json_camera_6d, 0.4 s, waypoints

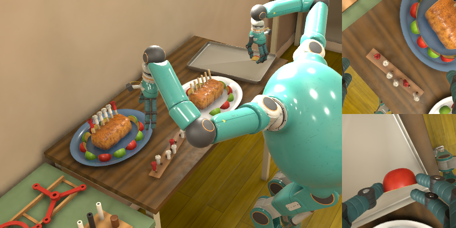R 406 -267 2121, 7 78 62, 58 47 -66, 38, tips 0 -29 145, 12 30 147, -12 23 146. L -91 -5 1592, -16 78 61, -26 -63 73, 126, tips 0 75 145, 12 -74 147, -12 -74 147. Base. Camera 2048, -6 -79 -61
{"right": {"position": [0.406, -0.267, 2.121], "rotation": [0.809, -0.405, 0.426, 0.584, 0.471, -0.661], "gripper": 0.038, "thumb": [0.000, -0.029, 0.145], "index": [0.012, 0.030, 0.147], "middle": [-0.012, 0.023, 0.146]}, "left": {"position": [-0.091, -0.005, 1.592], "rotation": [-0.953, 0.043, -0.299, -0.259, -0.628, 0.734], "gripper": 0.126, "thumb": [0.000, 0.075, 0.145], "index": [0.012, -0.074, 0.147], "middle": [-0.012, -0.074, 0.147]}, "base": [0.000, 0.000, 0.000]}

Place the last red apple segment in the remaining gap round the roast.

{"right": {"position": [0.364, -0.237, 2.067], "rotation": [0.237, -0.607, 0.759, 0.969, 0.094, -0.227], "gripper": 0.023, "thumb": [0.000, -0.022, 0.144], "index": [0.012, 0.021, 0.145], "middle": [-0.012, 0.023, 0.146]}, "left": {"position": [-0.091, -0.005, 1.592], "rotation": [-0.953, 0.043, -0.299, -0.259, -0.629, 0.733], "gripper": 0.126, "thumb": [0.000, 0.075, 0.145], "index": [0.012, -0.074, 0.147], "middle": [-0.012, -0.074, 0.147]}, "base": [0.000, 0.000, 0.000]}
